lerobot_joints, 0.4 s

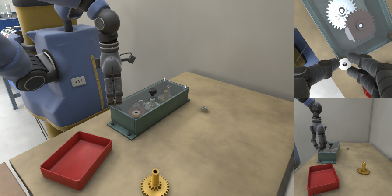R joints 150 33 -113 134 -63 43 -135, 476 -99 924, 0 0 -100, 84 -54 0, 14, tips 0 -19 175, 15 18 177, -15 19 177. Torso joints 354. Base. Camera 1000 -501 1283, -58 65 -48, 74 67 0
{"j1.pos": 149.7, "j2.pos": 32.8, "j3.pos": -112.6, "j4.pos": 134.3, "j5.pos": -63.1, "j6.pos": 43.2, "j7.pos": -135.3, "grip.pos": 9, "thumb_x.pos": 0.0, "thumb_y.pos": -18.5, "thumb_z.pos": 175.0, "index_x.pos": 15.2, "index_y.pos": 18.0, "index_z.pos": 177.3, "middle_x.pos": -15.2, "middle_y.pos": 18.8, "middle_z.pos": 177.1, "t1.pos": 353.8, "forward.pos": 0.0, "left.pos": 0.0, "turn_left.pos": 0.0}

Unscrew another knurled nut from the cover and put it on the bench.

{"j1.pos": 150.4, "j2.pos": 32.8, "j3.pos": -113.4, "j4.pos": 134.4, "j5.pos": -62.5, "j6.pos": 43.6, "j7.pos": -162.9, "grip.pos": 6, "thumb_x.pos": 0.0, "thumb_y.pos": -19.5, "thumb_z.pos": 175.1, "index_x.pos": 15.2, "index_y.pos": 19.0, "index_z.pos": 177.3, "middle_x.pos": -15.2, "middle_y.pos": 19.9, "middle_z.pos": 177.2, "t1.pos": 353.8, "forward.pos": 0.1, "left.pos": -0.1, "turn_left.pos": 0.0}
